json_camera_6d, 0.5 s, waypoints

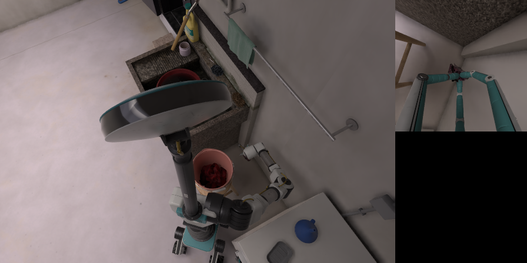R 400 159 1890, 14 5 99, 90 -42 -11, 3, tips 0 -12 195, 7 -1 198, -5 -2 199. Base. Camera 2230, -9 -42 -90
{"arm": {"position": [0.400, 0.159, 1.890], "rotation": [-0.414, -0.904, 0.108, 0.899, -0.424, -0.106], "gripper": 0.003, "thumb": [0.000, -0.012, 0.195], "index": [0.007, -0.001, 0.198], "middle": [-0.005, -0.002, 0.199]}, "base": [0.000, 0.000, 0.000]}

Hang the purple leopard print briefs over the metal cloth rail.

{"arm": {"position": [0.395, 0.138, 1.842], "rotation": [-0.414, -0.903, 0.115, 0.899, -0.426, -0.105], "gripper": 0.065, "thumb": [0.000, 0.017, 0.182], "index": [-0.042, -0.024, 0.166], "middle": [0.044, -0.026, 0.165]}, "base": [0.000, 0.000, 0.000]}
